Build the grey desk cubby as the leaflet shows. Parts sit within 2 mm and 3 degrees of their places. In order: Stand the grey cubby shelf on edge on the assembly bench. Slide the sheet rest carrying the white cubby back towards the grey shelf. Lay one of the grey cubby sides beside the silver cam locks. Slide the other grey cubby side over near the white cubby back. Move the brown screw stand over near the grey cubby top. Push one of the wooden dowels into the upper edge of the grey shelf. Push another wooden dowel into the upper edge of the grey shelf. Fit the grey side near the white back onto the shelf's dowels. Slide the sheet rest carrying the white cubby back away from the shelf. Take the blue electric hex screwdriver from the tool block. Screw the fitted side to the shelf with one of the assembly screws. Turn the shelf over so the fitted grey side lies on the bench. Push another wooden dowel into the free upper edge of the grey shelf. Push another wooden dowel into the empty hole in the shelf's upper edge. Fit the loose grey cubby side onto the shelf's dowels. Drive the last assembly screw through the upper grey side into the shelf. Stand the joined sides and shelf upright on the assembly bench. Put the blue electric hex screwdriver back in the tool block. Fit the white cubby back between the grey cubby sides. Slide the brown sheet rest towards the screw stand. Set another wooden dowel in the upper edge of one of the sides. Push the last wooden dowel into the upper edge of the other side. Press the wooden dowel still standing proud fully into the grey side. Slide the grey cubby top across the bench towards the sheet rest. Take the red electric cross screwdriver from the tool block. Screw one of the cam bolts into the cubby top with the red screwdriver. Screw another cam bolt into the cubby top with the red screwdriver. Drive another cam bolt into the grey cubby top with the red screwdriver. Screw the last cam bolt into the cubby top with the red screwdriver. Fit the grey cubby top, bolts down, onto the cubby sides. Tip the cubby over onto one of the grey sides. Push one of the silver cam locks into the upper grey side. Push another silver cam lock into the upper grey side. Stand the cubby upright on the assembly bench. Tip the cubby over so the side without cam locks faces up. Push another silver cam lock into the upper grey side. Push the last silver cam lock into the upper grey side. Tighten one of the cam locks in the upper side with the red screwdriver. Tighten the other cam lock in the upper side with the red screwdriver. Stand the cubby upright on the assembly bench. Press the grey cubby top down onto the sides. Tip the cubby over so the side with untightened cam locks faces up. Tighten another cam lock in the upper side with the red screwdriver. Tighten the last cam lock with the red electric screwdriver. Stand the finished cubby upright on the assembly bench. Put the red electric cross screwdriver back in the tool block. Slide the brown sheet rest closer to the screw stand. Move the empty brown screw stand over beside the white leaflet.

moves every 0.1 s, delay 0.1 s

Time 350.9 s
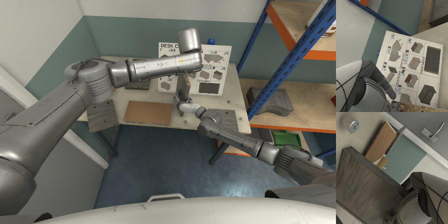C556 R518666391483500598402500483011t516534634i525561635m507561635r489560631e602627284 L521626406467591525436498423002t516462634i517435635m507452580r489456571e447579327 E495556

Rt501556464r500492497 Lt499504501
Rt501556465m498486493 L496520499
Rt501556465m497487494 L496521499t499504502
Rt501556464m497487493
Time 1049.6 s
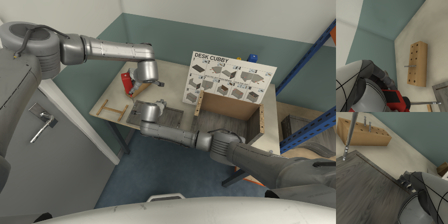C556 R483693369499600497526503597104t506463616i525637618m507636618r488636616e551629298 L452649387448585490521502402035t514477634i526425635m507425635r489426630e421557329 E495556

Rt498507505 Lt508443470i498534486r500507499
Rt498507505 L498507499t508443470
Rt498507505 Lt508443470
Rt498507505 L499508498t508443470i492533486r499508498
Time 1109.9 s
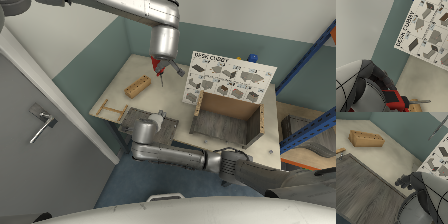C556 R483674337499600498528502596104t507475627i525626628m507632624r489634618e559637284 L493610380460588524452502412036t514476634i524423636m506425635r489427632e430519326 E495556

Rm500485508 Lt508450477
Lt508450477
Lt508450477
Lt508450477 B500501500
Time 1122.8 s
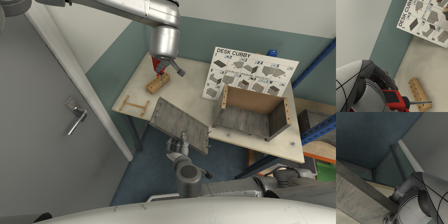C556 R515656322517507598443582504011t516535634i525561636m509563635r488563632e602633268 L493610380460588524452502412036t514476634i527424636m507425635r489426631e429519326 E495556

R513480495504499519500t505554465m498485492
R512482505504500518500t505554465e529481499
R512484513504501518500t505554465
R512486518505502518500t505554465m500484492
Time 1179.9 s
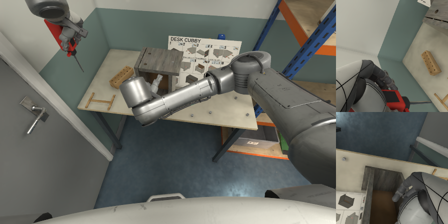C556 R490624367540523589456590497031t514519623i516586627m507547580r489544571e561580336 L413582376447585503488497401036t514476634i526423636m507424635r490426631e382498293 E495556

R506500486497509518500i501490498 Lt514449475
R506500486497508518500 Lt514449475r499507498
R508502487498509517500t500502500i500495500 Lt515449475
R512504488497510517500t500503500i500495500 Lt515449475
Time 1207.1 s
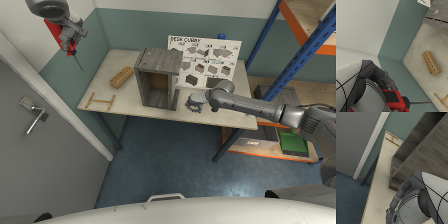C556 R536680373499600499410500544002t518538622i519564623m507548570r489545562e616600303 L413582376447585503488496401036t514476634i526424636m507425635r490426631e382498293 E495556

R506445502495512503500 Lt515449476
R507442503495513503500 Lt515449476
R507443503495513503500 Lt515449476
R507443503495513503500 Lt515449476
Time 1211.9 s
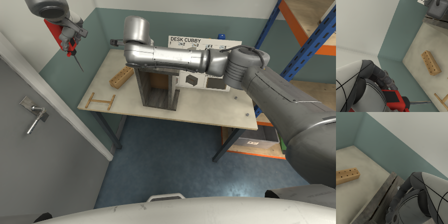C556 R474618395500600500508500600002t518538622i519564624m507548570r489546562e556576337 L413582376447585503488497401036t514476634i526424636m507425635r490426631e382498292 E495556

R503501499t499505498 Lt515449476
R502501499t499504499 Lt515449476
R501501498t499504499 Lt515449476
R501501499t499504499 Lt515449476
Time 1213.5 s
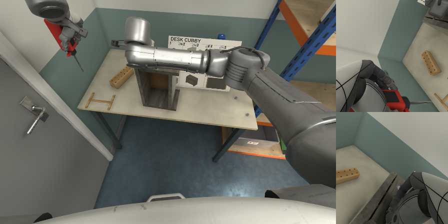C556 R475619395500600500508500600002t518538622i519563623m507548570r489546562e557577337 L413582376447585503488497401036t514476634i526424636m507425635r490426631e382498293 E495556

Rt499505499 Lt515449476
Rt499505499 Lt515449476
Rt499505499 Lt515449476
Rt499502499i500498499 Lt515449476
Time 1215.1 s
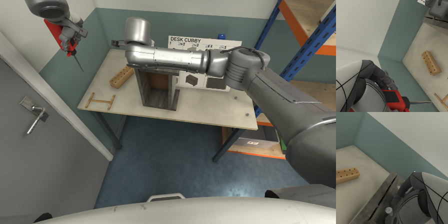C556 R475619395500600500508500600010t517532622i518570623m507548570r489546562e557577337 L413582376447585503488497401036t514476634i526424636m507425635r490426631e382498292 E495556

Ri500500501 Lt515449476
R501499498 Lt515449476
R500499498 Lt515449476
R500497497i500499500 Lt515449476
R500494498 Lt516449476
R501491498m500500502r500499501 Lt516449476
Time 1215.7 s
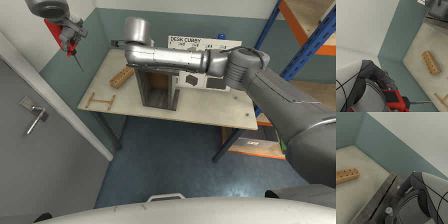C556 R474618395500600500508500600010t517532622i518570624m507548570r489546562e556577337 L413582376447585503488497401036t514476634i526424636m507425635r490426631e382498292 E495556

R502491498m500499506r500498505 Lt516449476
R502494498500501500500m500500506r500498507 Lt516449476
Rm500500506r500499506 Lt516449476
R501498499m500500505r500500504 Lt516449476
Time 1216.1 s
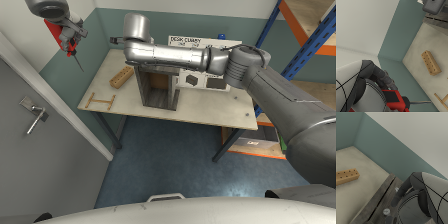C556 R474616395500600500509500600010t517532622i518569624m507547575r489544567e556576337 L413582376447585503488497401036t514476634i526424636m507424635r490426631e382498292 E495556

Lt516449476
Lt516449476
R501499499499499498500r500500501 Lt516449476
R500500499499499493500 Lt516449476
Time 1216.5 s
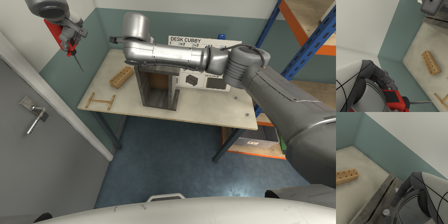C556 R474616395500600500509500600010t517532622i518569624m507547579r489544570e556576337 L413582376447585503488497401036t514476634i526424636m507424635r490426631e382498292 E495556

R498501499499499489500m500500501 Lt516449476r499509497
R497501498499498486500 Lt516449476
R498501498499498486500 Lt516449476
R499500499500498488500 Lt515449476
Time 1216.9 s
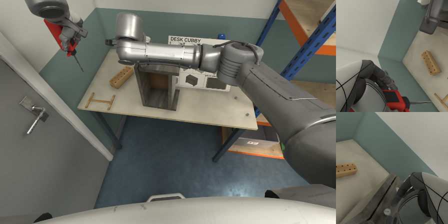C556 R474616395514599498507501600009t517532622i518569624m507547580r489544571e549573338 L413582376447585503488497401036t514476634i526424636m507425635r489426631e382498292 E495556

R500501499500499490500 Lt515449476
R501500499499499492500 Lt515449476
R501502498499499495500 Lt515449476
R501504499 Lt515449476
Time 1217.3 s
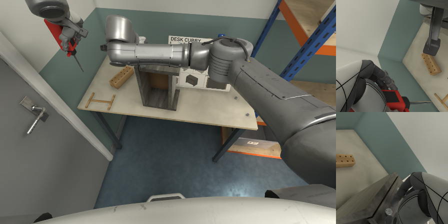C556 R474617395529596498505500600009t517532622i518569624m507547580r489544571e542570337 L413582376447585503488497401036t514476634i526424636m507425635r489426631e383498292 E495556

R501505499 Lt515449476
Lt515449476
Lt515449476
Lt515449476r500508498
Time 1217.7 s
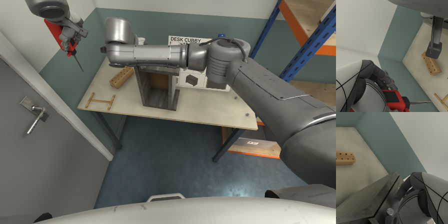C556 R474618395530595498505501600009t517532622i518569623m507547580r489544571e541570337 L413582376447585503488497401036t514476634i526424636m507425635r489426631e383498293 E495556

R501501498500500500500 Lt515449476
R501501497501500500500 Lt515449476m500514494
R500502497503499500500i500501501 Lt515449476
R500503497503499500500 Lt515449476
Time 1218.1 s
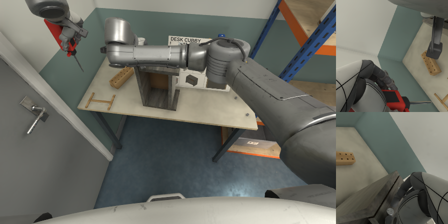C556 R474618395531595499505500600009t517532622i518569623m507547580r489544571e541570337 L413582376447585503488497401036t514476634i526424636m507425635r489426631e382498293 E495556

Lt515449476m499514495
Lt515449476
Lt515449476
Rt500499501 Lt515449476
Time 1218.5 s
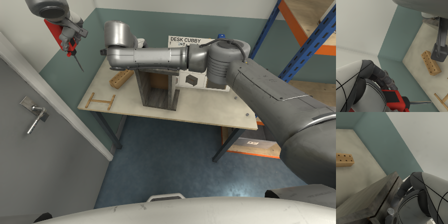C556 R473619395531595502504497600009t517533622i518569623m507547580r489544571e541571337 L413582376447585503488497401036t514476634i526424636m507425635r489426631e382498293 E495556

Rt500503501i500497501 Lt515449476
Rt501504500i501496500 Lt515449476
Ri501495500 Lt515449476
Rt501505500i501495500 Lt515449476
Ri500496500 Lt515449476
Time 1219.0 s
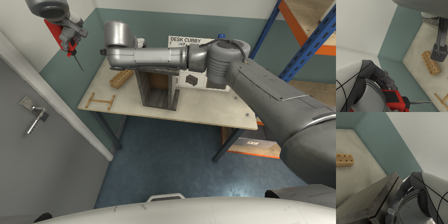C556 R473618395531595502504497600005t517536622i518567623m507547580r489544571e541571337 L413582376447585503488497401036t514476634i526424636m507425635r489426631e382498293 E495556

Rt500504501i500496501 Lt515449476
Rt501504500i501496500 Lt515449476
Rt500499500i501495500 Lt515449476
Rt500502499i500498499 Lt515449476
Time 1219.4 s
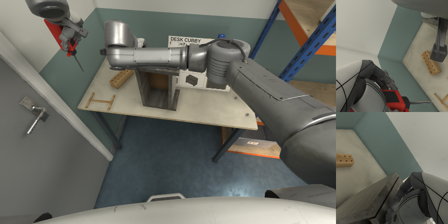C556 R473618395531595502504497600000t518539622i519565624m507547580r489544571e541571337 L413582376447585503488497401036t514476634i526424636m507425635r489426631e382498293 E495556

Rt500505498i500495497m500500497r500500497 Lt515449476
Ri501496498 Lt515449476
Rm500500496r500500497 Lt515449476
Rm500500497r500500497 Lt515449476
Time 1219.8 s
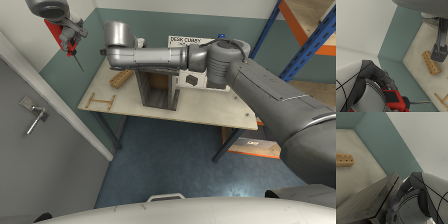C556 R473618395531595502504497600000t518539622i519564623m507547578r489544569e541571337 L413582376447585503488497401036t514476634i526424636m507425635r489426631e382498293 E495556

Rm500500497r500500497 Lt515449476
Rt500504499i500496499m500500497r500500497 Lt515449476
R502502498m500500497r500501497 Lt515449476
R502501498 Lt515449476
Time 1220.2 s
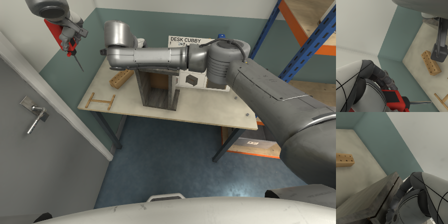C556 R473618395531595502504497600000t518539622i519564623m507547574r489544565e541571337 L413582376447585503488497401036t514476634i526424636m507425635r489426631e382498293 E495556

R502499499m500500497r500501498 Lt515449476
R502498499 Lt515449476
R502497498 Lt515449476
R502495498t500503499i500498499e498495501 Lt515449476
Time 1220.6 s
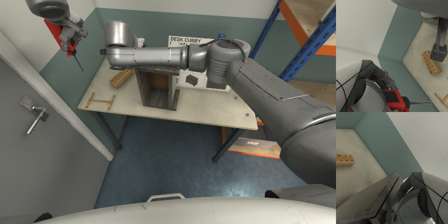C556 R473618395531595501504497600000t518539622i519563623m507547571r489545563e542571337 L413582376447585503488497401036t514476634i526424636m507425635r489426631e383498293 E495556

R502495498m500500501r500500501 Lt515449476
R501495498m500500502r500500502 Lt515449476
Ri500498500 Lt515449476
R501498499m500500502 Lt515449476
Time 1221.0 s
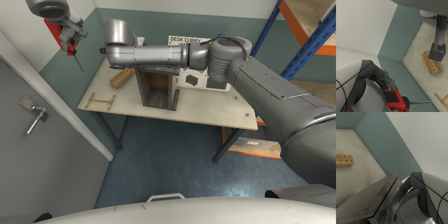C556 R473617395531595501504497600000t518540622i519563623m507547571r489545564e542569337 L413582376447585503488497401036t514476634i526424636m507425635r489426631e382498292 E495556

Lt515449476
Lt515449476
Lt515449476
R502499498500500501500 Lt515449476
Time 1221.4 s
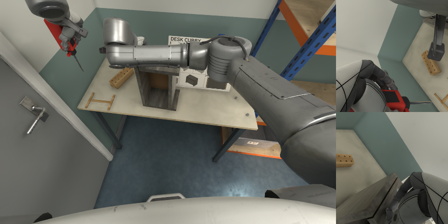C556 R473617395531595501504497600000t518540622i519563624m507547573r489545565e542569337 L413582376447585503488497401036t514476634i526424636m507425635r489426631e383498292 E495556

R502499498501500503500i500497499 Lt515449476
R503499498501500505500t500502500 Lt515449476
R504498499501500507500 Lt515449476
R504498499500500507500t500503500 Lt515449476
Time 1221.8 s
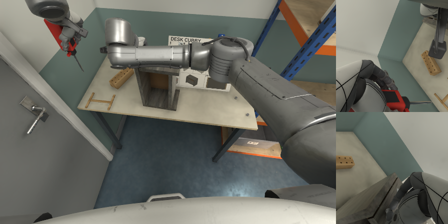C556 R473617395527596502504497600000t518540622i519563624m507547573r489545565e544570338 L413582376447585503488497401036t514476634i526424636m507425635r489426631e383498292 E495556

R503499498500500507500t500504499 Lt515449476
R503499498501500508500i501497499 Lt515449476
R503499498501500508500i501496498 Lt515449476r501509497
R503499498501500507500 Lt515449476
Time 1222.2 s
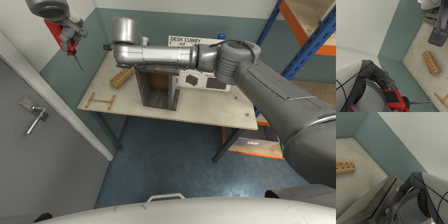C556 R474617395517599503504496600000t518541623i519563624m507547573r489545565e549572338 L413582376447585503488497401036t514476634i526424636m507425635r489426631e382498292 E495556

R504499499501500507500t500504498m500500499 Lt515449476
R503499499501500508500 Lt516449476r500508498
R503500498500500508500r500500499 Lt516449476
R503500498500500507500 Lt516449476
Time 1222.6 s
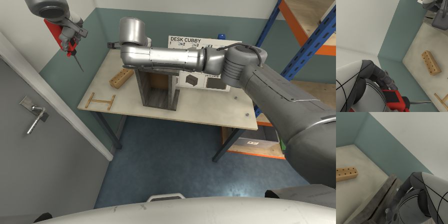C556 R474617395507600504505496600000t518541622i519563624m507547572r489545565e555575337 L413582376447585503488497401036t514476634i526424636m507425635r490426631e382498292 E495556

R504500498501500507500i501495498 Lt516449476
R503500498501500507500t501505499e510504499 Lt516449476
R503499499501500506500m500501499 Lt516449476
R503500499500500504500i500495498r500500499 Lt516449476
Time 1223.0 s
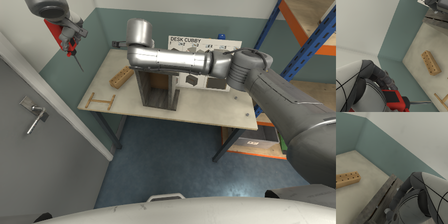C556 R474617395496600505505496600000t518541622i519562624m507547572r489545564e559578337 L413582376447585503488497401036t514476634i526424636m507425635r490426631e382498292 E495556

R502500499m500501498 Lt516449476
Rr500501499 Lt516449476
Lt516449476
Lt516449476
Lt516449476
Rr500500499 Lt516449476
Rt500502499i500498499 Lt516449476
Rt500499500i500501500r500500501 Lt516449476
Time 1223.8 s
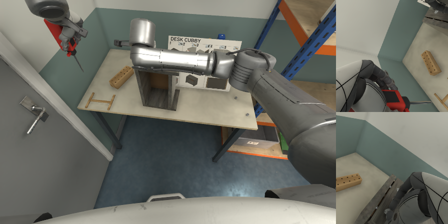C556 R474617395493600505505496600000t518541622i519562624m507548570r489546562e561578337 L413582376447585503488497401036t514476634i526424636m507425635r490426631e382498293 E495556

Rr500500501 Lt516449476
Rt500499500 Lt516449476
Rt500499500i500502500 Lt516449476
Rt499497500i499503500m500500501r500500501 Lt516449476
Rt499493500i499506500m500499505r500498504 Lt516449476
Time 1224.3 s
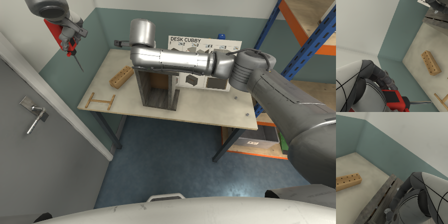C556 R474617395493600504505496600000t518540622i519563623m507548570r489546563e561578336 L413582376447585503488497401036t514476634i526424636m507425635r490426631e382498292 E495556

Rt499493500m499499507r500499505 Lt516449476
Rm499499507r500499505 Lt516449476
Rm500500502r500499504 Lt516449476
Rm500500502r500499503 Lt516449476
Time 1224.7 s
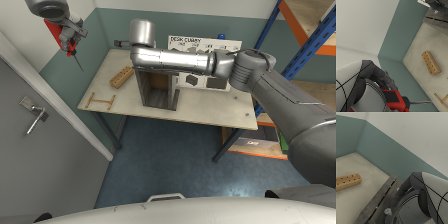C556 R474617395493600505505496600008t517533622i518569624m507547577r489545568e561578336 L413582376447585503488497401036t514476634i526424636m507425635r490426631e382498292 E495556

Rm500500502r500499502 Lt516449476
R501499498500500497500 Lt516449476
R500499498500500493500m500500502r500500501 Lt516449476
R499499499499500490500 Lt516449476
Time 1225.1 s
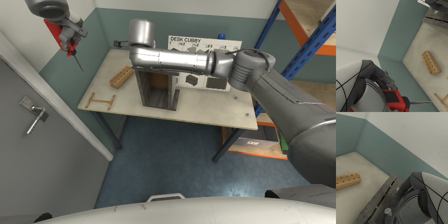C556 R474617395496600504505496600009t517533622i518569624m507547579r489543571e560578337 L413582376447585503488497401036t514476634i526424636m507425635r490426631e382498292 E495556

R499500499499500488500 Lt516449475
R499500499499500488500 Lt516449475
R499499499499500488500 Lt516449476
R500499499499500488500 Lt516449476
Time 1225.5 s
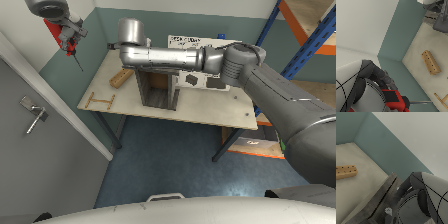C556 R474618395512599503505496600009t517533622i518569624m507547580r489544571e553574337 L413582376447585503488497401036t514476634i526424636m507425635r490426631e382498292 E495556

R500499499499500489500 Lt516449476
R500500499499500489500 Lt516449475r499509497
R499499499500500489500 Lt516449475
R499500499500500491500 Lt516449475
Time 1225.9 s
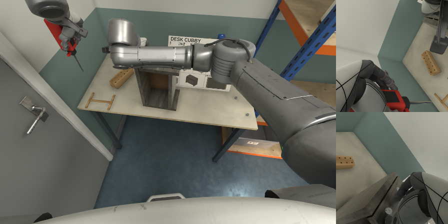C556 R474618395528596501504497600009t517533622i518569624m507547580r489544571e545571338 L413582376447585503488497401036t514476634i526424636m507425635r490426631e382498292 E495556

R501501498 Lt516449476
R502501498 Lt516449476
R502501499 Lt516449475
R502501499 Lt516449475
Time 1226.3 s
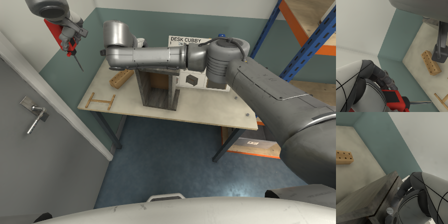C556 R474618395534594501504497600009t517533622i518569624m507547580r489544571e541570337 L413582376447585503488497401036t514476634i526424636m507425635r490426631e383498293 E495556

Lt516449475
Lt516449475
Lt516449475
Lt516449475
Lt516449475
